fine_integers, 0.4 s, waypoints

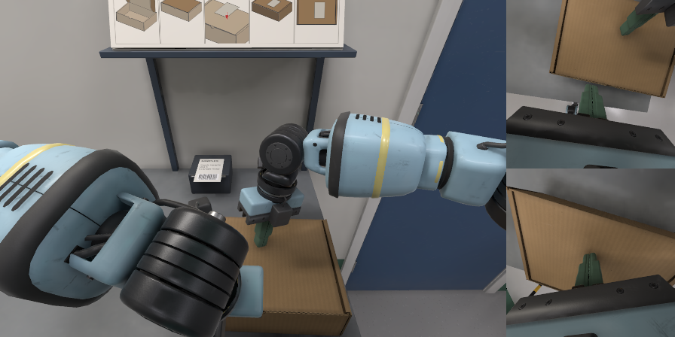R 505 -16 97, -10 18 -98, 42 -88 -21, 0. L 358 44 148, 35 -1 -94, -4 -100 0, 0. Base. Head 0 36. Camera 181 0 510, 81 0 -59, 0 -100 0
50481,-1614,9742,-28683,-6528,880,0,35794,4391,14789,30858,-563,5584,0,0,0,0,-4,6270

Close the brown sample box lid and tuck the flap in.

50314,-1615,10849,-28686,-6511,1003,472,35807,4402,14789,30857,-561,5583,487,17,1,0,-3,6267
